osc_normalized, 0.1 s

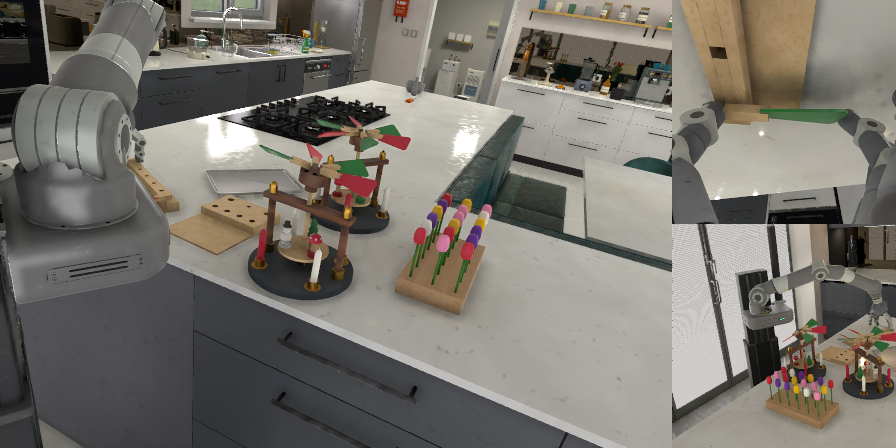R 248 765 45, 2 25 -97, -100 -6 -4, 113, tips 0 -70 176, 30 107 170, 0 65 178, -30 108 170. Base. Camera -23 -698 569, 56 71 -43, 82 -56 14

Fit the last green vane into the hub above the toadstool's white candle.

[0.002, 0.001, 0.033, 0.000, 0.000, 0.000, -0.28, 0.000, 0.000, 0.000, 0.000, -0.015, 0.009, 0.000, 0.000, 0.000, 0.000, -0.010, 0.007, 0.000, 0.000, 0.000]
